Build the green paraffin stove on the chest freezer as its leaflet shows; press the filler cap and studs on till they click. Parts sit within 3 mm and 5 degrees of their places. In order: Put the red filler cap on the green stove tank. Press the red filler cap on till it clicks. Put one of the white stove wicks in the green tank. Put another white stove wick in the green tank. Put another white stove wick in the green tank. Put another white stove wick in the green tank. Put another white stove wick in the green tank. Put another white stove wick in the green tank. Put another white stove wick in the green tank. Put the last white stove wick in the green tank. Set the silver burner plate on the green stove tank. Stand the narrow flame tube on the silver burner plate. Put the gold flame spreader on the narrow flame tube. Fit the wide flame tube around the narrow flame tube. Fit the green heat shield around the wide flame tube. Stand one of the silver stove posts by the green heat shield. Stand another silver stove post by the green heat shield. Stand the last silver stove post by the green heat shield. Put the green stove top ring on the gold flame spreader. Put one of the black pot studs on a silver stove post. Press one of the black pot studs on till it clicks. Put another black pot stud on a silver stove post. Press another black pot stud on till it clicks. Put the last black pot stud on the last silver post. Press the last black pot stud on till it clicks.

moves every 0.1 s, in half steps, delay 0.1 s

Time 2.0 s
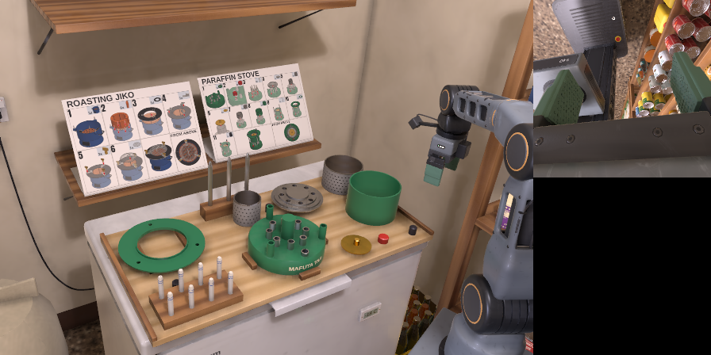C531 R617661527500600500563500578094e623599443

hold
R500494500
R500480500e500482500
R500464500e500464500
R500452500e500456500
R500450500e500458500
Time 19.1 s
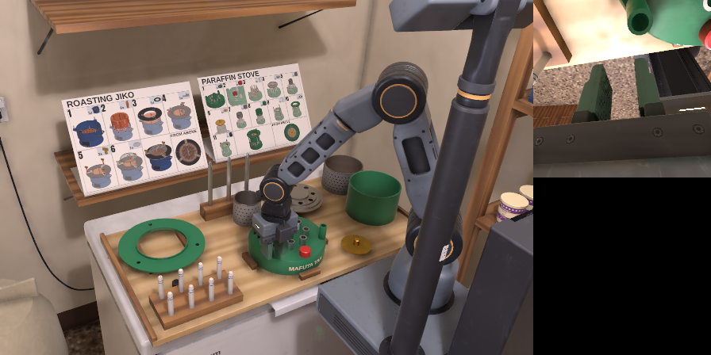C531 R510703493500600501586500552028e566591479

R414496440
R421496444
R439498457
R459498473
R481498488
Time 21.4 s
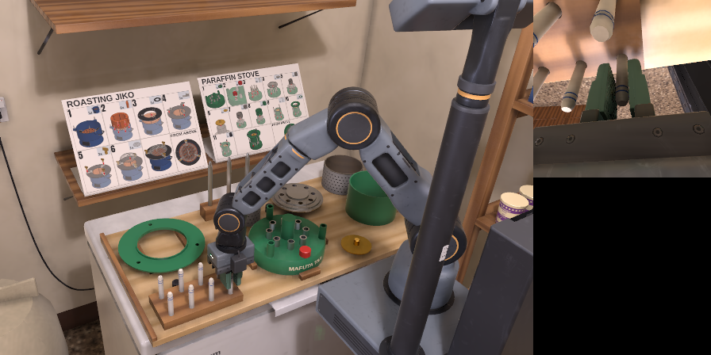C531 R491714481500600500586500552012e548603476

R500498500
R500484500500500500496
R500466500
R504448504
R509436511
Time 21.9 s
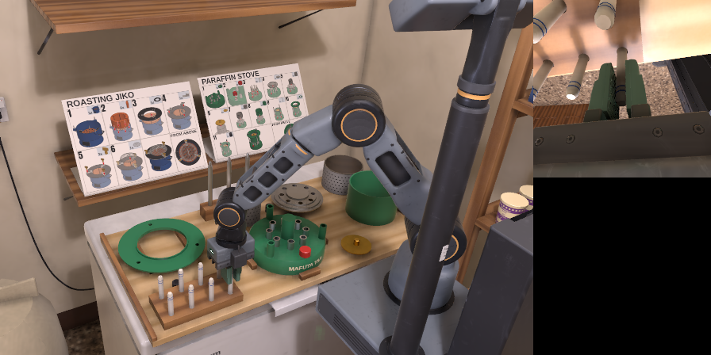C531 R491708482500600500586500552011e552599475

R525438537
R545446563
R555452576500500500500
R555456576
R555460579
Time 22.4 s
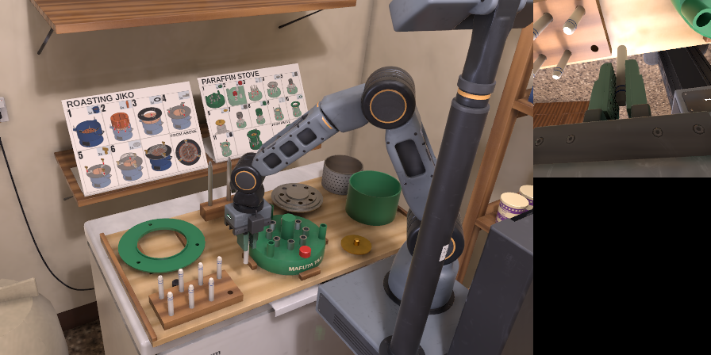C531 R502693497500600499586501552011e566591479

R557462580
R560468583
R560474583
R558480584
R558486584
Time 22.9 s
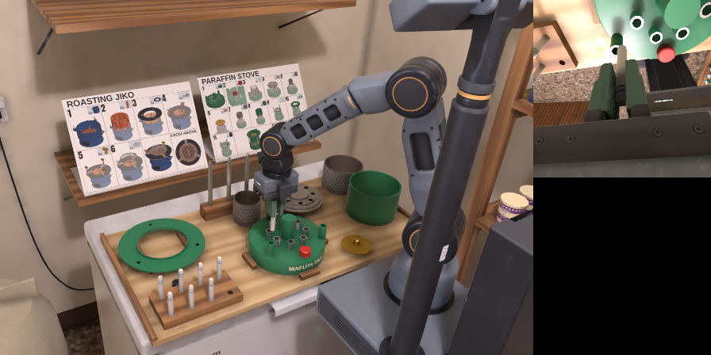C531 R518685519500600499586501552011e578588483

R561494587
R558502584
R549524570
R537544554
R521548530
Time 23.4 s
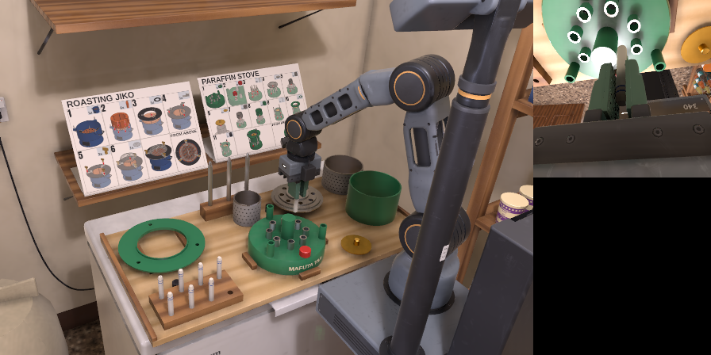C531 R532689539500600499586500552011e579589490

R509540511501500501500
R501522501
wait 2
R500500500
R500502500
R501508499500498500500
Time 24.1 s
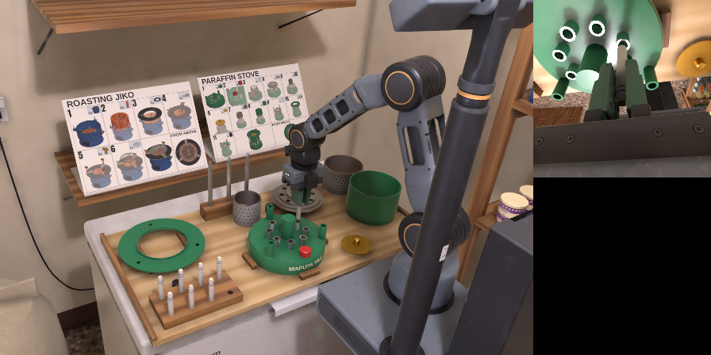C531 R533694540499600500586501552011e578590493

R501516499501498499500
R501520499
R501524499
R501528499
R500528500
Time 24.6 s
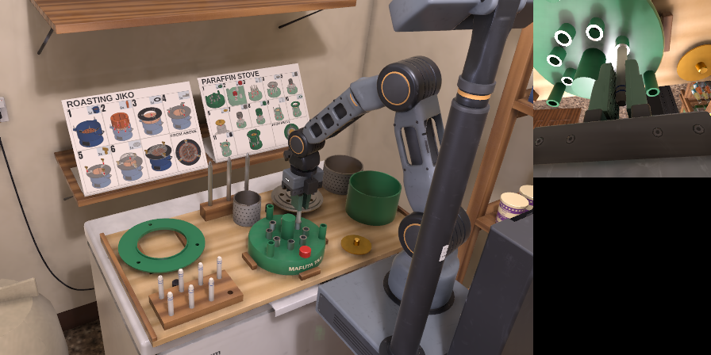C531 R533699540500600501585500553011e575592495

R500518500
hold
hold
R500502500500500500510
R500502500500500500509
hold
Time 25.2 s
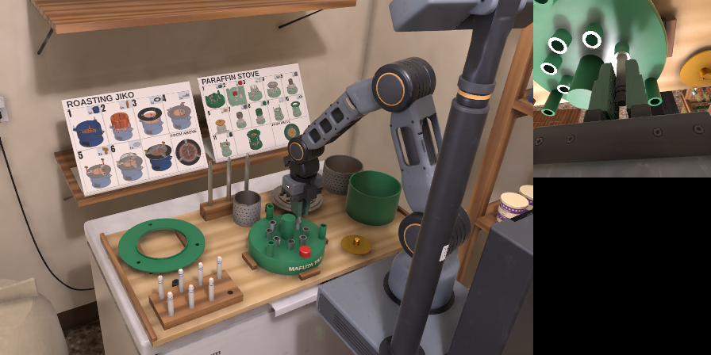C531 R533702540500600501585500553011e574592496

hold
hold
hold
R500490500
R500476500
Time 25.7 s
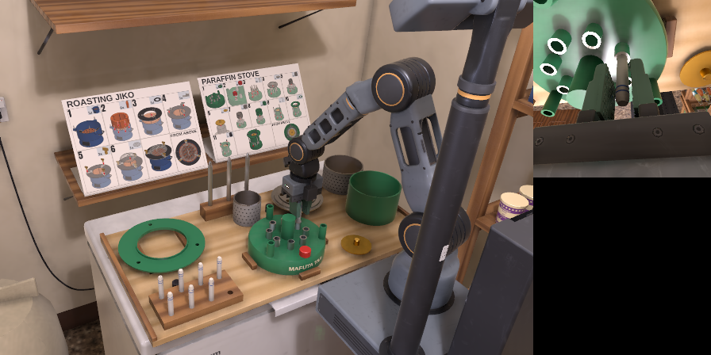C531 R533702540500600501585500553020e574592496

R499456501
R499440501
R485446486500498500508
R460470463499496499500
R441494448499494499500
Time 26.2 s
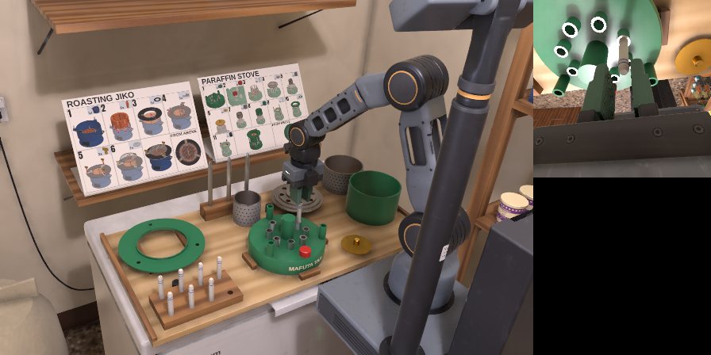C531 R531690538500600501585500553020e578589490

R437510444500494500500
R443516447500494500500
R446518450
R447518451499496501500
R449516452499494501500
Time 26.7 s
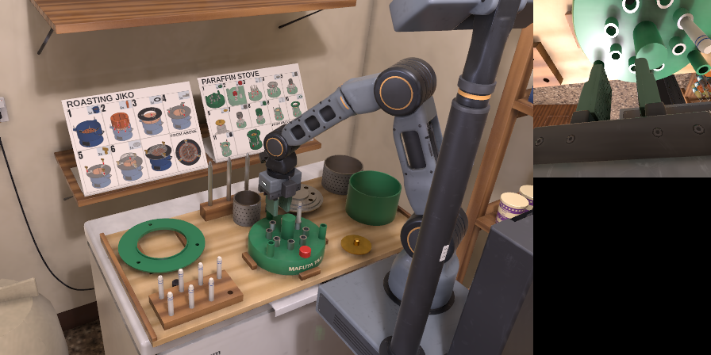C531 R515693523501600501582499557028e570591487

R446516450499494501500
R439518446499494501500
R433520440500494500500
R430520435500492500500
R428520433499492501500
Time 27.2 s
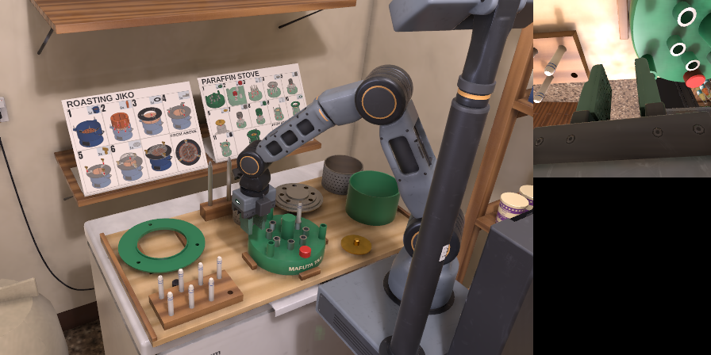C531 R498698508500600500578499562028e559596484

R431520436499494501500
R443518447500494500500
R459512462
R477506478499498501500
hold
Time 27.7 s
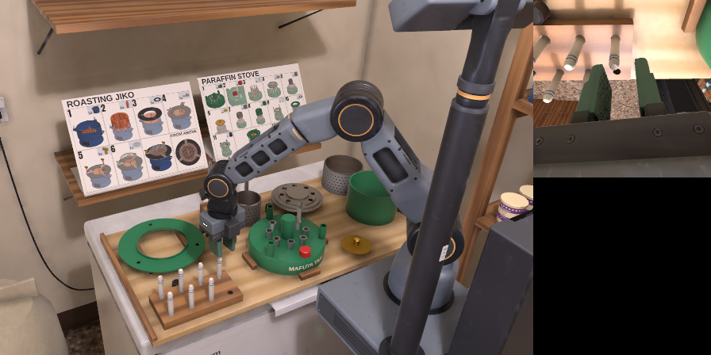C531 R483702494501600500575499566028e549602480

hold
hold
hold
R501512501
R501526501
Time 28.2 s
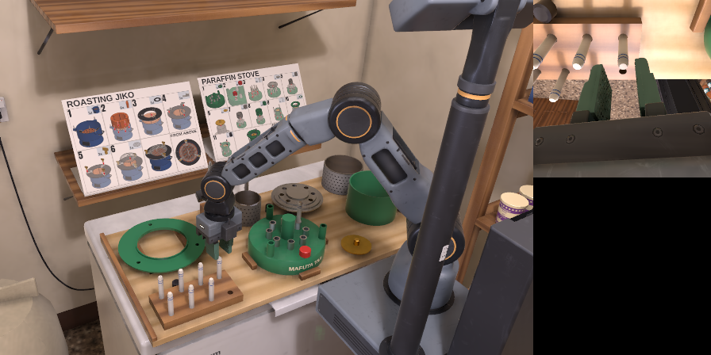C531 R483702494500600500575500566028e549602481

R501540501
R501546501
R501542501
R500532500
R500518500
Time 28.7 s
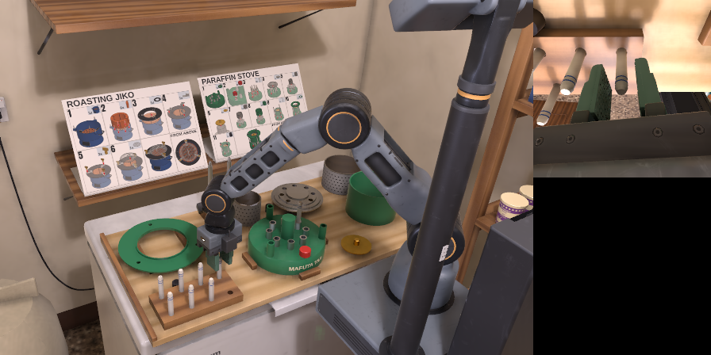C531 R483713494500600500575500566028e544607482

hold
hold
R500498500500500500480
hold
hold
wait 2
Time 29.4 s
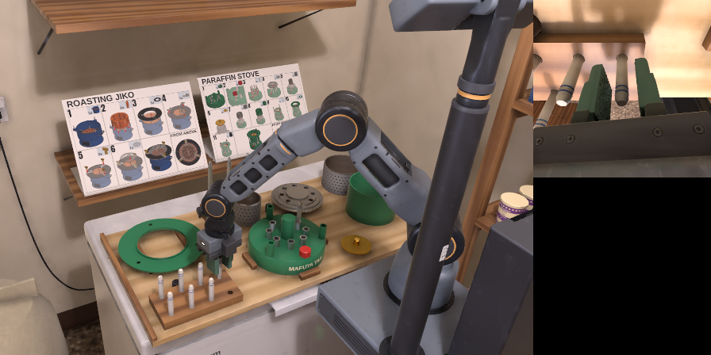C531 R483714494500600500575500566021e544607482

hold
hold
hold
R500498500500500500496
R500482500
R501464501
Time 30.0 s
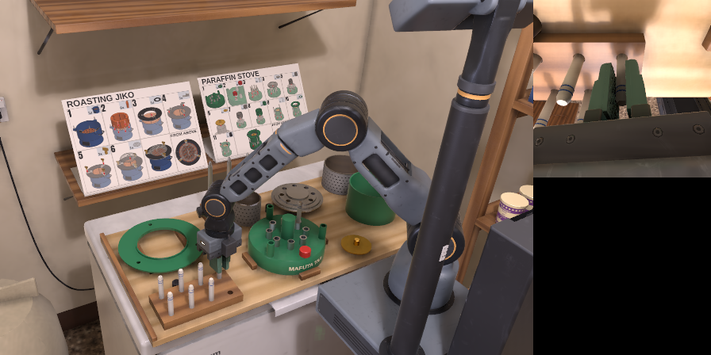C531 R483714494500600500575500566011e544607482

R509444508
R518436522
R540446548
R559464571
R570472581
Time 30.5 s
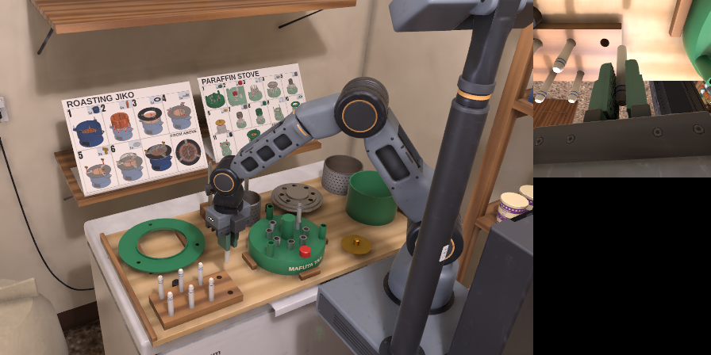C531 R491699504500600500575501566011e555598484

R571474582
R570474584
R571476585
R573480586
R571482585
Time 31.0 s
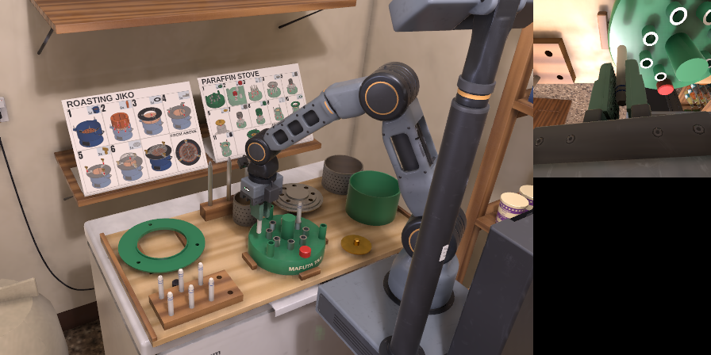C531 R511693526499600499575501566011e568593490

R568484582
R562490574
R543508551
R521524525
R506520508
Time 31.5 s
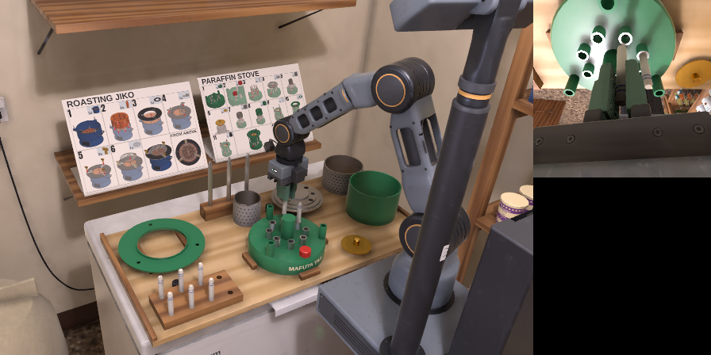C531 R524693542500600499575500566011e573592495

hold
hold
hold
R499510499501500501500
R499518499
